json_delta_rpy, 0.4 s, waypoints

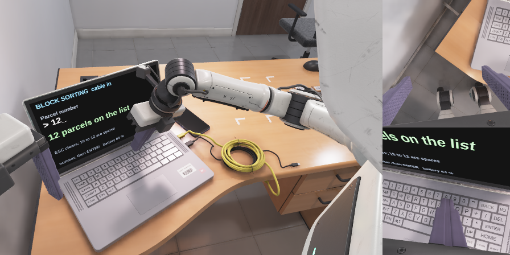R 547 -259 813, 37 13 -92, -26 -94 -24, 0. L 504 67 957, 0 0 -100, 0 -100 0, 128. Camera 220 118 1360, 31 -66 -69, -86 -51 10

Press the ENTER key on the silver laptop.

{"right": {"position": {"x": -38.3, "y": -66.4, "z": -10.0}, "rotation": {"roll": 0.0, "pitch": 0.3, "yaw": 0.1}}, "left": {"position": {"x": -0.1, "y": -0.1, "z": 0.2}, "rotation": {"roll": 0.1, "pitch": 0.0, "yaw": 0.0}}}
